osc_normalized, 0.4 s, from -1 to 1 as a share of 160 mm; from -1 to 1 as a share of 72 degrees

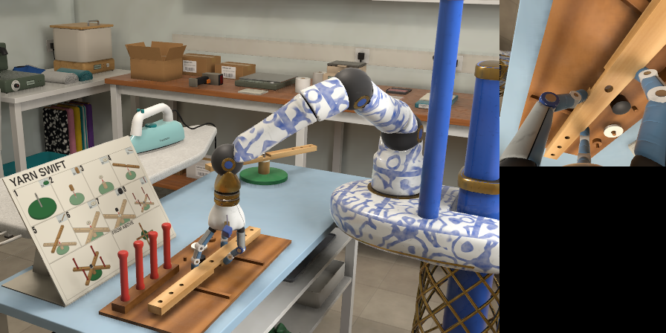R 338 474 810, 1 0 -100, 100 1 1, 93, tips 0 0 142, 67 45 144, -70 45 144. Base. Camera -321 1633 1465, 44 -85 -30, -89 -46 2

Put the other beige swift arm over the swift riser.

[-0.005, 0.000, 0.107, 0.000, 0.000, 0.000, -0.30, 0.000, 0.000, 0.000, 0.000, 0.000, 0.000, 0.000, 0.000, 0.000, 0.000, 0.000, 0.000]
